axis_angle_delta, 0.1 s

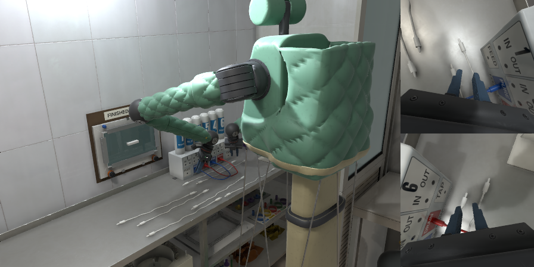R 668 -324 74, 25 -32 -91, -79 -61 0, 24. L 643 2 73, 19 36 -91, 88 -47 0, 24. Base. Camera -763 1078 880, 75 -59 -31, -63 -78 -4

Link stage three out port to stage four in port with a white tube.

right position: -0.7 -2.3 -0.1; rotation: 0.00 -0.05 -1.00 9.5
left position: -1.0 0.3 -0.1; rotation: 0.01 0.00 1.00 9.5
base: 0.0 0.0 0.0
